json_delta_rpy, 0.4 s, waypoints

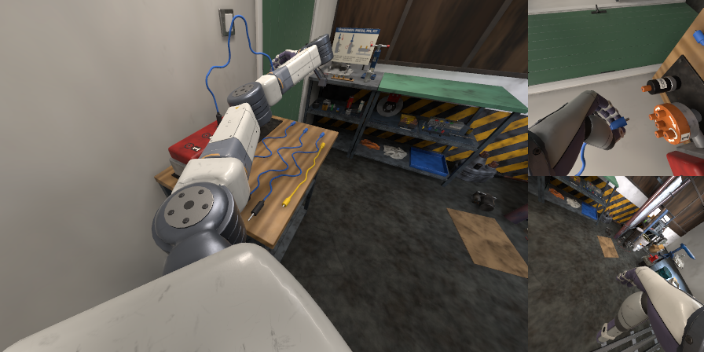R 574 -116 138, 0 0 -100, 100 0 0, 96, tips 15 -12 123, 21 106 124, 4 106 125, -13 107 122, -28 104 102. L 487 793 278, -66 53 -53, -58 -81 -8, 10, tips 17 -34 123, 20 -60 125, 4 -57 125, -12 -50 120, -28 -54 109. Base. Head 64 43. Camera 86 74 482, 32 65 -69, 90 -44 0

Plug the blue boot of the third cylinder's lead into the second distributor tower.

{"right": {"position": {"x": 0.2, "y": 0.0, "z": -0.2}}, "left": {"position": {"x": -115.8, "y": 82.3, "z": -47.9}, "rotation": {"roll": 6.0, "pitch": 25.7, "yaw": -6.5}, "grip": 0.00, "thumb": {"thumb_x": 1.5, "thumb_y": -27.8, "thumb_z": -12.0}, "index": {"index_x": 0.0, "index_y": 19.2, "index_z": -7.9}, "middle": {"middle_x": 0.6, "middle_y": 9.0, "middle_z": -4.4}, "ring": {"ring_x": 0.1, "ring_y": 0.4, "ring_z": -0.2}, "little": {"little_x": 0.0, "little_y": 0.1, "little_z": 0.0}}, "base": {"forward": 0.0, "left": 0.1, "turn_left": 0.0}}
